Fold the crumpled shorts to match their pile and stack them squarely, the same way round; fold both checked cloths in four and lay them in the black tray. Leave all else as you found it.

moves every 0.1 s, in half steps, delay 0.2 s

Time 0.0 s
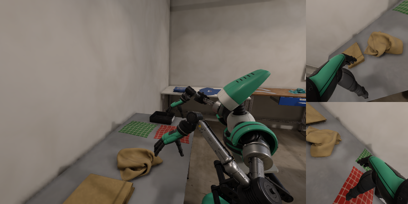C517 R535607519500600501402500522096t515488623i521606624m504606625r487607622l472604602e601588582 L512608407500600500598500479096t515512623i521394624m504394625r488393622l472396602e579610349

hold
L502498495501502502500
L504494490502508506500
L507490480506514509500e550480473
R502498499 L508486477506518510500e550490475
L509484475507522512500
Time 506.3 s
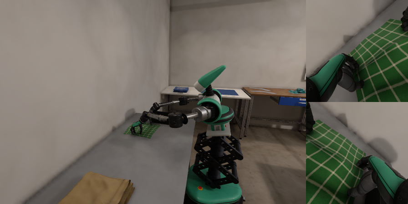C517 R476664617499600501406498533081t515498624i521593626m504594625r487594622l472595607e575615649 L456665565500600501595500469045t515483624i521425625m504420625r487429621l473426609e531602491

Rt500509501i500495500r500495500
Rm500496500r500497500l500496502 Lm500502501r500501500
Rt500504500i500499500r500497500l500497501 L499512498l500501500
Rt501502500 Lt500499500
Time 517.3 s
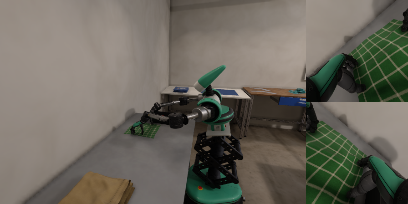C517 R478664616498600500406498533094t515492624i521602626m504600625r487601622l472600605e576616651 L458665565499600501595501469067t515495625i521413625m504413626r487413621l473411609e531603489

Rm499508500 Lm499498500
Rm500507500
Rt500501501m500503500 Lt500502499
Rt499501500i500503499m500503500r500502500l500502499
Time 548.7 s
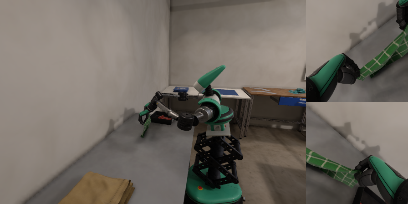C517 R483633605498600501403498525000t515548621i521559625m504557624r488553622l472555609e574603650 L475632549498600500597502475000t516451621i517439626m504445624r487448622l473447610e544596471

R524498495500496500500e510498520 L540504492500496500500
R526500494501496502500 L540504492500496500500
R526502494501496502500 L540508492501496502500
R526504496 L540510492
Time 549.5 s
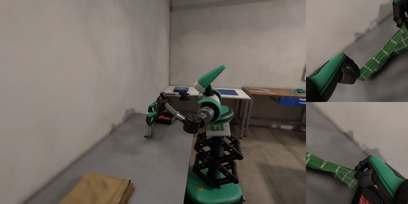C517 R493634603496600501402496520000t515548621i521559625m504557624r488553622l472555609e578605658 L490635546495600501598505480000t516451621i517439626m504445624r487448622l473447610e552598464

R508502499 L512506497500500500500
hold
hold
hold
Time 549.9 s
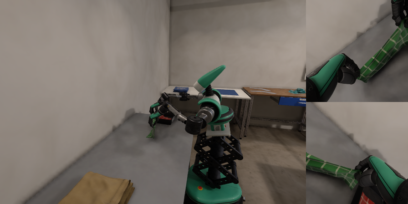C517 R495636602495600501402495519000t515548621i521559625m504557624r488553622l472555609e579606660 L495638546495600501598505481000t516451621i517439626m504445624r487448622l473447610e555598462

hold
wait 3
R498500501 L494498502
R498500501500502500500 L488498503500502500500
R496500501499504498500 L481498501499504498500
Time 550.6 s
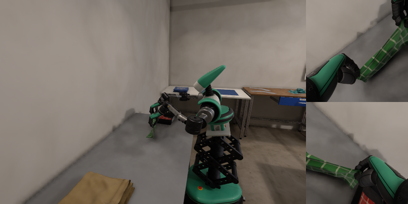C517 R496636602495600501402495519000t515548621i521559625m504557624r488553622l472555609e579606660 L495638545495600501598505481000t516451621i517439626m504445624r487448622l473447610e555598462

R496500500499506498500 L475496502499506498500
R494500500499508498500 L471496503499508498500
R496500500499508498500 L472496505499508498500
R496500501499506496500 L472496505499506498500
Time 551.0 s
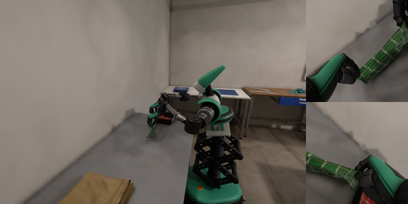C517 R495636603496600501402496521000t515548621i521559625m504557624r488553622l472555609e578606659 L491637546496600501598504479000t516451621i517439626m504445624r487448622l473447610e553598463

R496500501499506498500 L474494504499506498500
R496500501499506498500 L477496503
L484496502500504500500
L492498501
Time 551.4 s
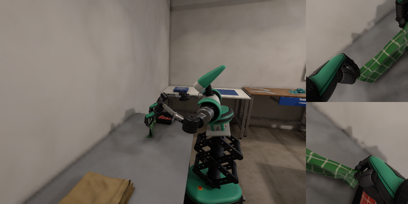C517 R494636603498600501403498526000t515548621i521559625m504557624r488553622l472555609e577606657 L486637547498600500597502474000t516451621i517439626m504445624r487448622l473447610e550598465

R500500500
hold
hold
hold
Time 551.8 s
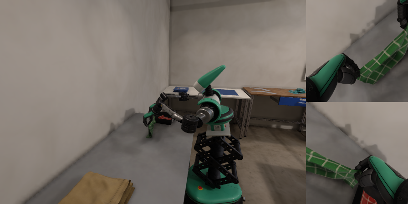C517 R493636603498600500404498527000t515548621i521559625m504557624r488553622l472555609e577606656 L483636547498600500596502472000t516451621i517439626m504445624r487448622l473447610e549598466

hold
hold
hold
hold
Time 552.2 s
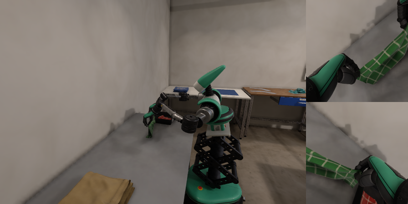C517 R493636603498600500404498527000t515548621i521559625m504557624r488553622l472555609e577606656 L483636547498600500596502472000t516451621i517439626m504445624r487448622l473447610e549598466

R500498500
hold
hold
hold
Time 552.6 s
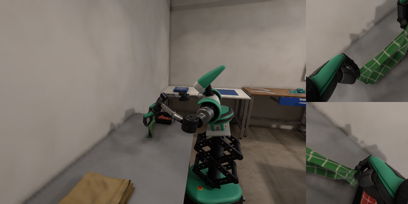C517 R493636603498600500404498527000t515548621i521559625m504557624r488553622l472555609e577606656 L483636547498600500596502472000t516451621i517439626m504445624r487448622l473447610e549598466

hold
hold
hold
hold
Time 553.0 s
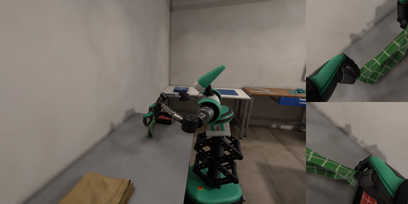C517 R493636603498600500404498527000t515548621i521559625m504557624r488553622l472555609e577606656 L483636547498600500596502472000t516451621i517439626m504445624r487448622l473447610e549598466

R503500503500502500500 L500500504
R505500507 L497500510500502500500
R505500513500504500500 L495500515500504500500
R507500517500504500500 L495498519500504500500
R509502518500506500500 L496500521500506500500
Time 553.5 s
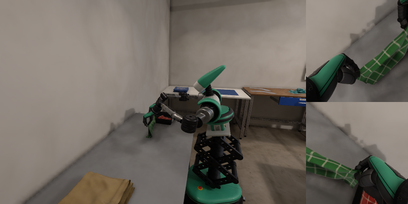C517 R494636603498600501404498528000t515548621i521559625m504557624r488553622l472555609e577606657 L483636548498600500596502472000t516451621i517439626m504445624r487448622l473447610e549598466

R511502517500506500500 L496500521500506500500e486492514
R514504514500506500500 L497502519500506500500
R515508511500508500500 L498502516503508501500
R517514506 L501510508
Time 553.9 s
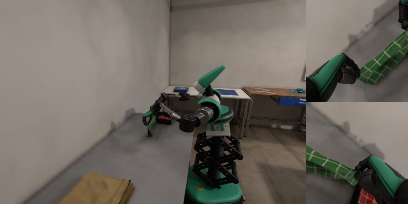C517 R495637607498600500405498532000t515548621i521559625m504557624r488553622l472555609e579606659 L482637552498600500595502468000t516451621i517439626m504445624r487448622l473447610e546598469

R514516498501504502500 L504512500501502502500
R516518496501502504500 L507516497501502504500
R514518497e506502509 L512518497
R514516497501500504500 L512520497501500504500
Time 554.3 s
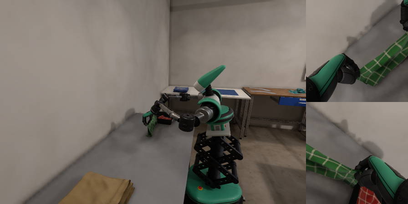C517 R498639608497600501406497535000t515548621i521559625m504557624r488553622l472555609e580608661 L482638554498600501594502465000t516451621i517439626m504445624r487448622l473447610e546597469

R515514494 L512518497501500504500
R517516493501500504500 L511516496501500504500
R517514493 L513514495
R517514495501500504500 L516514496501500504500
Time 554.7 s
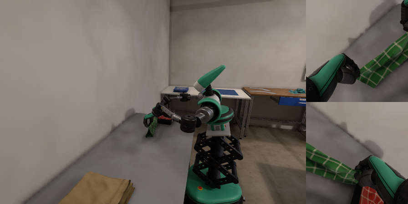C517 R501643607495600502407495536000t515548621i521559625m504557624r488553622l472555609e581609663 L484642553495600502593505465000t516451621i517439626m504445624r487448622l473447610e548598467

R517514493 L515514494
R515510494 L513510495
R511506496503500501500 L511506496501500502500
L506504498
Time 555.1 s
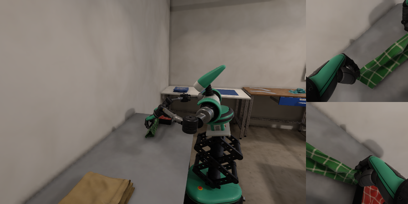C517 R504646606493600502407492536000t515548621i521559625m504557624r488553622l472555609e583611664 L486645552493600503593508465000t516452621i517439626m504445624r487448622l473447610e550599465

hold
hold
hold
hold
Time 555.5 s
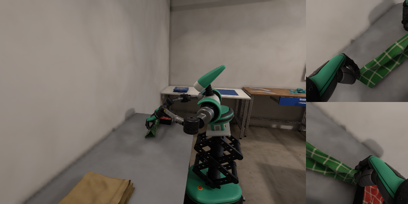C517 R506647605492600504407491536000t515548621i521559625m504557624r488553622l472555609e583611664 L488646552492600503593509465000t516452621i517439626m504445624r487448622l473447610e551600464

hold
R502500499
R504500499 L504498499
R506500498 L507498497
R509498496 L511500496
R515498494499498503500 L516500496
R517498493 L519500494501498502500
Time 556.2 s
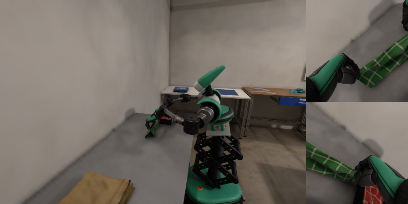C517 R506647605492600503407491536000t515548621i521559625m504557624r488553622l472555609e583611664 L488646552492600503593509465000t516452621i517439626m504445624r487448622l473447610e552600464

R519500494 L519498493
R519500493 L520498492
R519500493500498500500 L519498493i503522492
R519500493 L519500493
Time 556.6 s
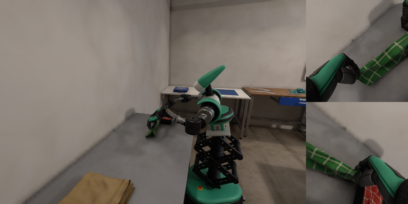C517 R509646604491600503407490535000t515548621i521559625m504557624r488553622l472555609e584612665 L491646551491600504593510466000t516452621i517439626m504445624r487448622l473447610e554600462

R519498493 L519500493
R515498494 L519500493r500501500
R513498495501500502500 L515498494501498502500i497522491m501506498
L510500498
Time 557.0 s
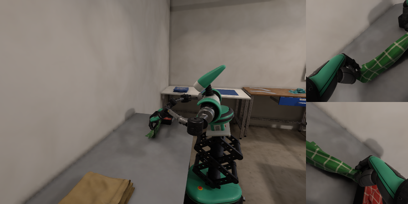C517 R513647603491600503406490534000t515548621i521559625m504557624r488553622l472555609e584613666 L495646549491600504593510466000t519451621i523440626m504447623r487448622l473447610e557600460

R504500499 L504500499
Lt502478488
hold
hold
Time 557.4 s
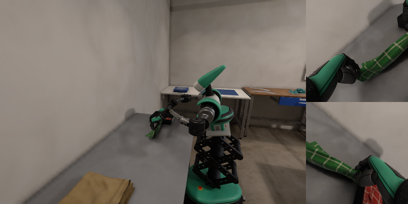C517 R514646602490599503407489534000t515548621i521559625m504557624r488553622l472555609e585613666 L497646548490599504594510466000t517451621i520439626m504447624r487449622l473447610e558600459

L498498501500502500500m500506497
R503500501501502502500 L494500502501504502500
R503500501501504502500 L490500506501506504500
R502500499501506504500 L486502508501506504500i500523491l500501500
R502500499501506504500 L484500509501506504500
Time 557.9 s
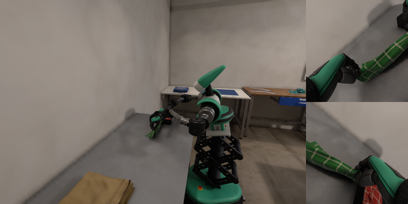C517 R515647602489599504407489535000t515548621i521559625m504557624r488553622l472555609e585613666 L496646549490599504593511465000t517451621i520439626m504447624r487449622l473447610e558600459

R504502499503506503500 L485500506501506504500
R504502499503506503500e494494496 L486500508501506504500r500501500
R504502499501506504500 L485500506501506504500
R502500499501508504500 L484502509501508504500
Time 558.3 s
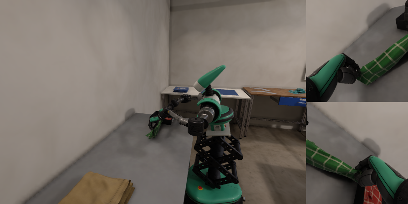C517 R515647602487599506409486538000t515548621i521559625m504557624r488553622l472555609e584613665 L493646550487599506591514461000t518451621i520439627m504447624r487449622l473448610e557600460

R502500499501508504500 L484500509502508506500
R502502499503506503500 L486500508502506506500
R504502499503506503500 L487500505501506504500
L489502504501506504500
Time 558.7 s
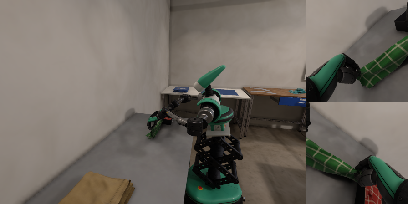C517 R515647602485599507411483543000t515548621i521559625m504557624r488553622l472555609e583613664 L490647552485599507588517457000t517451621i520439627m504447624r487450622l473448610e556600461

R502500499501504502500 L491502504
L494500502
hold
Ri498481492
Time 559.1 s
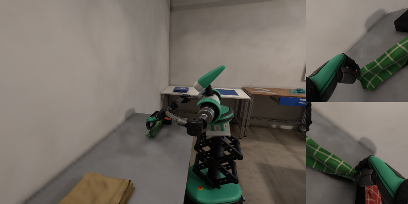C517 R515647602484598509413481545000t515548621i521559625m504557624r488553622l472555609e582613663 L487647553483598509587519454000t517451621i520439627m504447624r487450622l473448610e556601461

hold
hold
hold
hold
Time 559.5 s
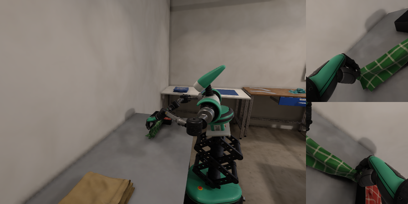C517 R515647602484598509413481545000t513548620i519559625m504557624r488553622l472555609e582613663 L487647553483598509587519454000t518451621i520439627m504447624r487450622l473448610e555601461

R500498500 L500496500
R499498503501500502500 L500490500
R499496503 L499484503501500502500
R497496503500500504500 L499480503
R496494501 L497480503501500502500
R496496501501500504500 L495480504503500503500
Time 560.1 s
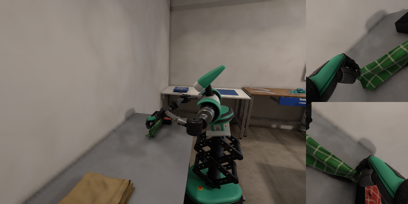C517 R515647602483598510413480545000t513548620i519559625m504557624r488553622l472555609e582613663 L487645553482598509587520454000t518451621i520439627m504447624r487450622l473448610e555600461

R494494502 L492482507
R493496503501502504500 L489484509501500504500
R491496504501504504500 L485488510501502504500
R491498504501504504500 L482492509501504504500
